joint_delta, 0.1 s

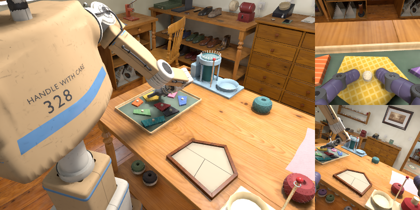R joints 22 57 -13 87 -72 51 98, 371 -261 336, 14 99 -7, 95 -11 28, 126, tips 0 -74 146, 0 74 147. L joints 43 6 95 57 65 15 94, 83 617 30, -70 40 -60, 50 87 0, 21, tips 0 19 146, 0 -19 146. Torso joints 618. Base. Camera 449 -389 724, -26 77 -59, 95 30 -3

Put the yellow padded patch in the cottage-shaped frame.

R500500500500500500501500 L500499499504501497497501t500500501i500500500 B500500500
